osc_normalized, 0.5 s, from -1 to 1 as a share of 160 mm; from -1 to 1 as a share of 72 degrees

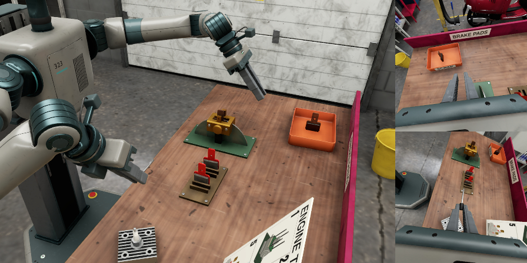R 560 -375 183, 22 53 -82, 97 -8 21, 11. L 755 131 171, 60 -3 -80, -6 -100 -1, 18. Base. Camera 862 -876 695, -25 79 -56, 95 31 0

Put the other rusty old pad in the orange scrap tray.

[0.000, 0.000, 0.000, 0.000, 0.000, 0.000, 1.00, -0.610, -0.333, 0.043, -0.001, 0.001, -0.013, 0.71, 0.000, 0.000, 0.000]
